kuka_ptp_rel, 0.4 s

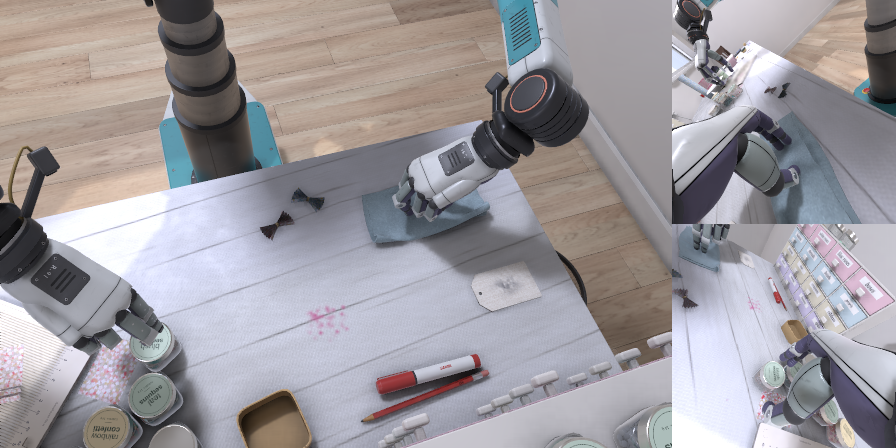R joints 80 52 -84 99 77 -48 3, 580 -155 833, 0 0 -100, 71 70 0, 64, tips 15 8 122, 24 87 123, 6 87 123, -8 31 78, -18 32 71. L joints 47 54 -45 86 99 -79 -75, 498 265 769, 0 -1 -100, 5 100 -1, 32, tips 15 -24 122, 23 -71 123, 6 -71 123, -8 -32 79, -18 -32 71. Torso joints 327. Camera 823 -4 1405, -45 18 -88, 30 95 5

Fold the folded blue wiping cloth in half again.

R: PTP_REL {A1 0.00, A2 0.15, A3 0.02, A4 0.22, A5 -0.03, A6 -0.04, A7 0.09}
R: GRIP(64.0)
L: PTP_REL {A1 -0.30, A2 -0.23, A3 0.00, A4 -0.81, A5 0.12, A6 0.06, A7 -0.77}
L: GRIP(31.6)
